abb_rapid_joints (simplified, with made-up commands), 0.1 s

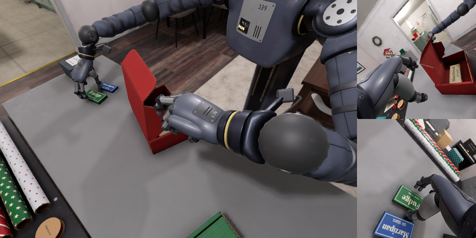R joints 66 43 -64 66 80 -55 -16, 700 -289 37, 0 0 -100, 85 53 0, 65, tips 15 6 124, 24 86 125, 7 86 126, -10 40 66, -21 39 60. L joints 38 47 -11 102 104 -72 -38, 547 207 225, 20 -49 -85, -33 78 -53, 75, tips 15 -1 124, 24 -92 126, 6 -91 125, -10 -40 66, -21 -39 60. Torso joints 592. Base. Camera 659 429 526, -30 -58 -75, -86 50 -5
T_ROB_R: MoveAbsJ [66.3,43.3,-64.0,66.0,80.3,-54.7,-16.4], v10, fine, tool0;
T_ROB_R: g_MoveTo 64.6;
T_ROB_R: Set_thumb [15.2,6.3,124.4];
T_ROB_R: Set_index [24.0,85.9,125.5];
T_ROB_R: Set_middle [6.5,86.0,125.8];
T_ROB_R: Set_ring [-9.7,40.4,66.0];
T_ROB_R: Set_little [-21.4,38.6,59.8];
T_ROB_L: MoveAbsJ [38.0,47.2,-11.4,102.3,103.8,-71.7,-38.3], v10, fine, tool0;
T_ROB_L: g_MoveTo 75.2;
T_ROB_L: Set_thumb [15.1,-1.3,124.3];
T_ROB_L: Set_index [23.8,-91.7,125.5];
T_ROB_L: Set_middle [6.2,-91.4,125.4];
T_ROB_L: Set_ring [-9.7,-39.7,66.5];
T_ROB_L: Set_little [-21.2,-39.0,59.6];
Set_torso [591.6];
Set_base [0.0,0.0,0.0];

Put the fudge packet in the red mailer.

T_ROB_R: MoveAbsJ [64.4,42.3,-63.9,64.4,80.0,-52.7,-17.7], v150, fine, tool0;
T_ROB_R: g_MoveTo 55.6;
T_ROB_R: Set_thumb [15.2,11.4,124.3];
T_ROB_R: Set_index [24.0,80.9,125.5];
T_ROB_R: Set_middle [6.5,81.0,125.8];
T_ROB_R: Set_ring [-9.7,40.5,65.6];
T_ROB_R: Set_little [-21.2,38.6,59.8];
T_ROB_L: g_MoveTo 75.5;
T_ROB_L: Set_thumb [14.5,-0.6,124.6];
T_ROB_L: Set_index [23.7,-92.0,125.5];
T_ROB_L: Set_middle [6.2,-91.6,125.4];
T_ROB_L: Set_little [-21.0,-39.0,59.4];
